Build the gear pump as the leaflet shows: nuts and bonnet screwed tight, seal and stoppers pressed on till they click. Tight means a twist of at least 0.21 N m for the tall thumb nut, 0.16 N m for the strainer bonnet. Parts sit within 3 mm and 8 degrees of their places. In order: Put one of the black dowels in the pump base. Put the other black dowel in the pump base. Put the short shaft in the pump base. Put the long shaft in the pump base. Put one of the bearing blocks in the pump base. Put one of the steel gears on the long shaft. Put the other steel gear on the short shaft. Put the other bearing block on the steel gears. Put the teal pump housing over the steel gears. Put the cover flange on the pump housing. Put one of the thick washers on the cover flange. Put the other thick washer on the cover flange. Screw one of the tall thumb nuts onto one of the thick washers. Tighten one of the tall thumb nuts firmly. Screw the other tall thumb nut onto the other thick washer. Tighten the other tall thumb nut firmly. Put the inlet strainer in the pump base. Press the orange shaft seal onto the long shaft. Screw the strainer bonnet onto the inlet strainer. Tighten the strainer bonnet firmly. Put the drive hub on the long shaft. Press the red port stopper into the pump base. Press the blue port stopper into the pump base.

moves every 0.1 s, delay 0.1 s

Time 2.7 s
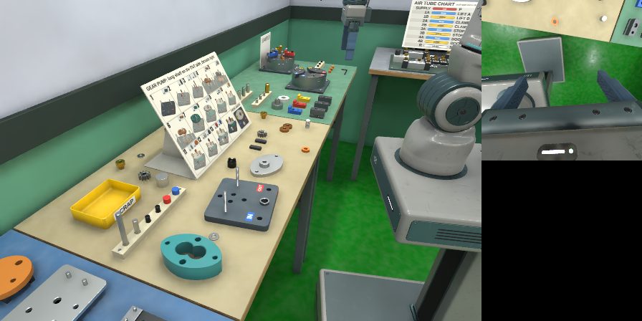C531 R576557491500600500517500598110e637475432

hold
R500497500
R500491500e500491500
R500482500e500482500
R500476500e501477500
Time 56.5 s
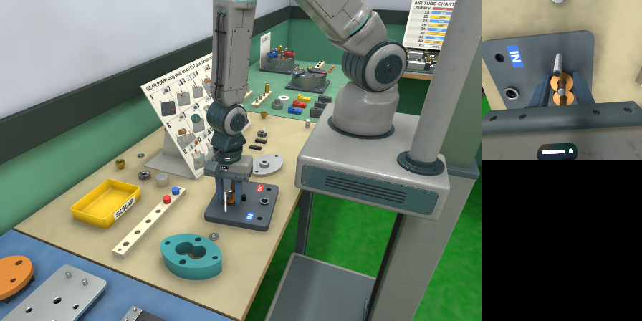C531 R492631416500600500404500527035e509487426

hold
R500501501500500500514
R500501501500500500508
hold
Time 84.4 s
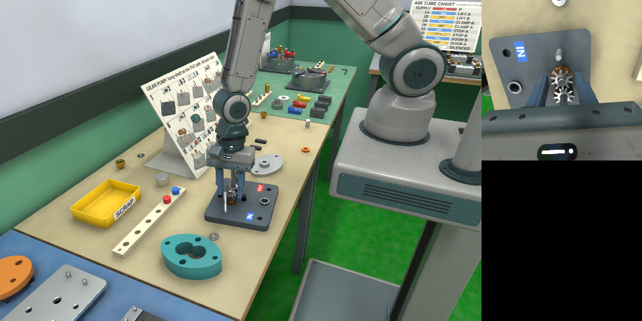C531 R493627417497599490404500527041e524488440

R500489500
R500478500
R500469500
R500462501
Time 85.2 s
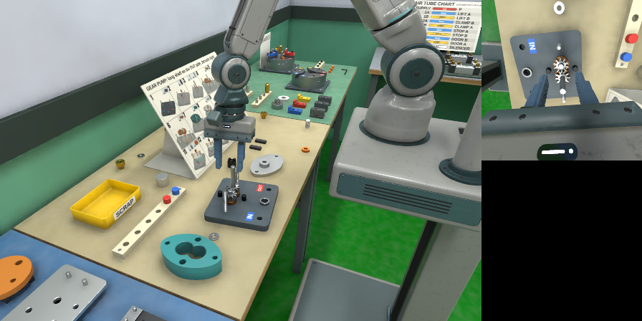C531 R492600422496599490403499526054e544472448

R492465553501496499500
R490476561501495499500
R490482564501495500500
R491483566502495500500
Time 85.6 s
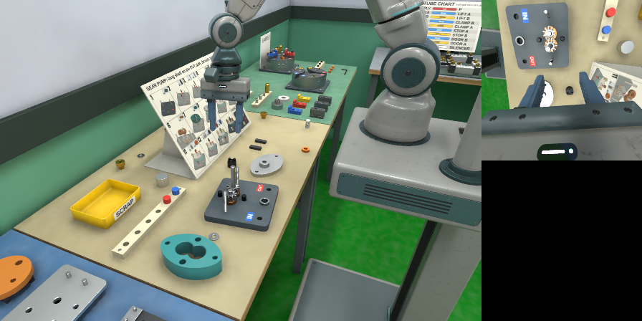C531 R489589442498600491402500521054e553468459

R491483566502495500500
R491483565502494499500
R491483565502494499500
R490483565502494500500
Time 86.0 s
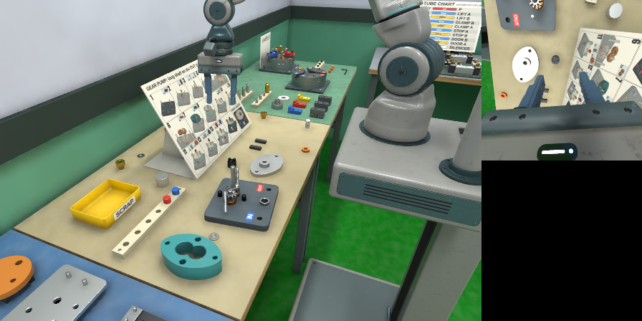C531 R485580473499600493401500511054e556470468

R490483565502494500500
R491483566502494500500
R491483566502494500500
R491483566502494500500
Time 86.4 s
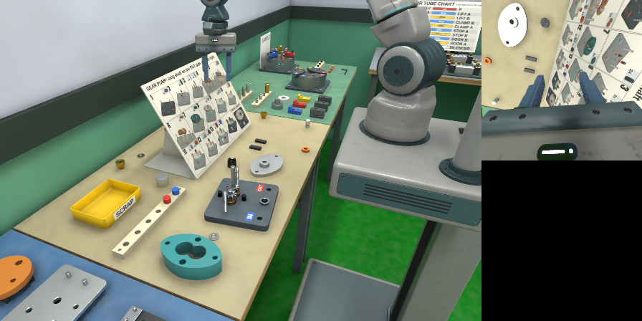C531 R481574498500600495400500503054e556475479

R490483565502495500500
R490483565502495500500
R490483565502495501500
R491484563502495501500
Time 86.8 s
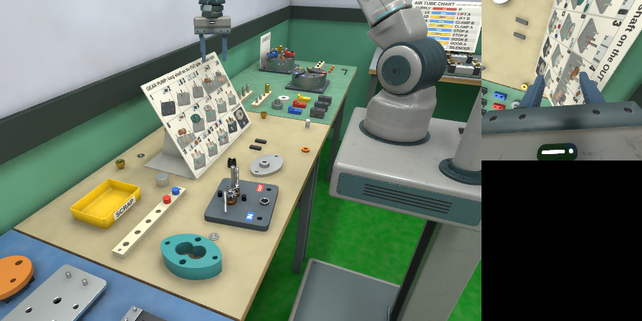C531 R478567525500600497400500495054e553485490

R492485559502496500500
R493488550502497500500
R494492535
R496496520501499500500
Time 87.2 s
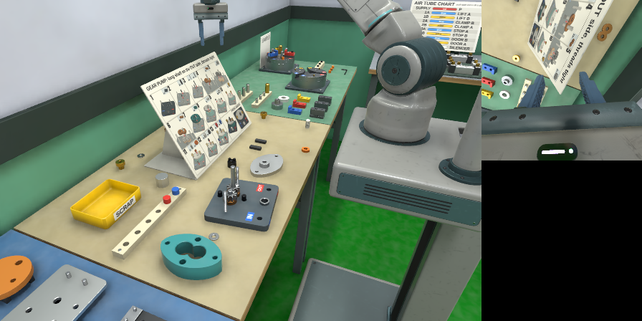C531 R475561548500600499400500490054e546498498

R498498508
hold
hold
R500500492500503501505
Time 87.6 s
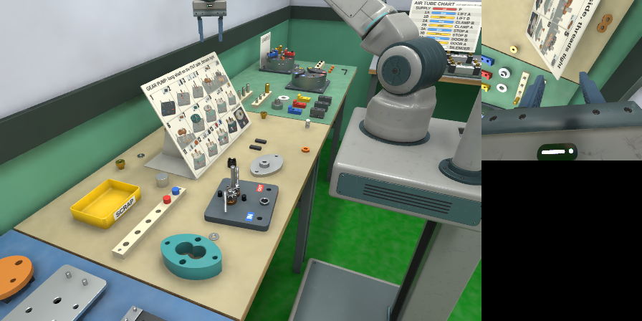C531 R474560552500600500401500489054e545501499

R501500483500506500500
R502499469500512500500
R503500458500519500497
R504500449500525500500
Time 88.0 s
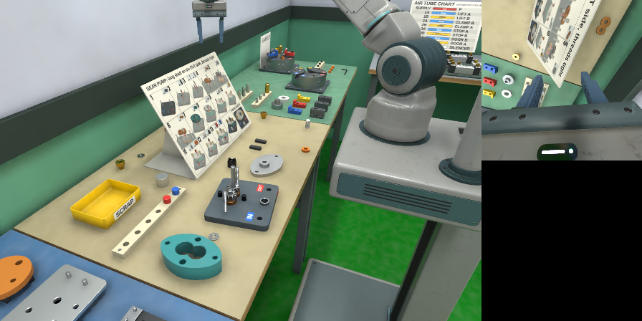C531 R474560543499600500400499502058e549491493

R504500445500528500500
R503500448500526500500
R503500455500521500500
R502500468499514500500
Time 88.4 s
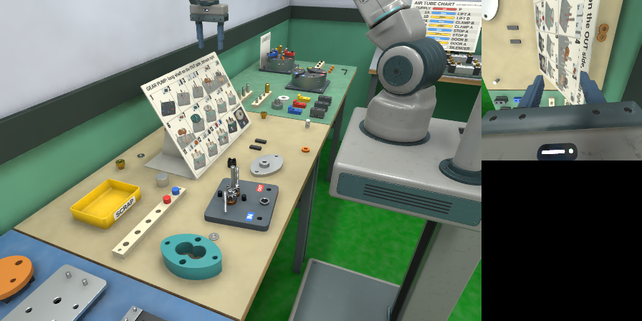C531 R476561521499600500408499539056e552478481

R502499479499508500500
R501500490500504500500
hold
hold
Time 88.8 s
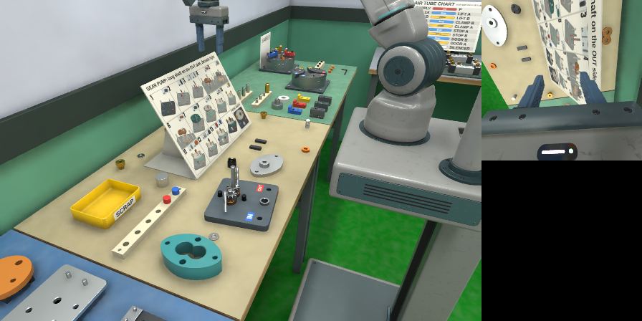C531 R476560513499600500413499549056e553476477

hold
hold
B501500500
B508500500
